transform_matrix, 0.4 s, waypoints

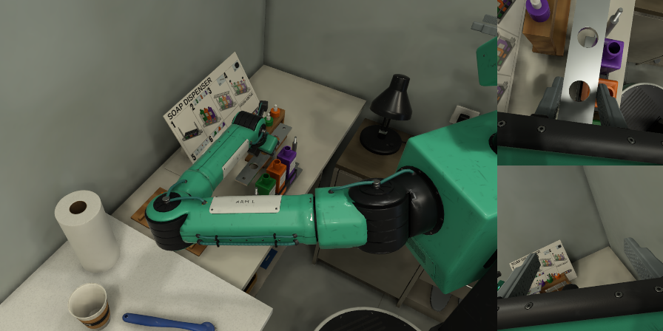R 499 -387 531, 89 46 -7, 43 -87 -22, 110. L 577 234 189, 30 -40 -87, -81 -59 0, 43. Base. Camera -261 656 1136, 62 -27 -74, -39 -92 1
right matrix: 0.161 0.433 0.887 0.499 -0.161 -0.875 0.457 -0.387 0.974 -0.217 -0.071 0.531; gripper: 0.110
left matrix: 0.510 -0.807 0.298 0.577 -0.699 -0.591 -0.404 0.234 0.502 -0.003 -0.865 0.189; gripper: 0.043
base: 0.000 0.000 0.000

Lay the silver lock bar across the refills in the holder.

right matrix: 0.160 0.434 0.887 0.499 -0.162 -0.875 0.457 -0.387 0.974 -0.217 -0.070 0.531
left matrix: 0.505 -0.812 0.293 0.543 -0.703 -0.583 -0.407 0.208 0.501 -0.001 -0.865 0.180; gripper: 0.033
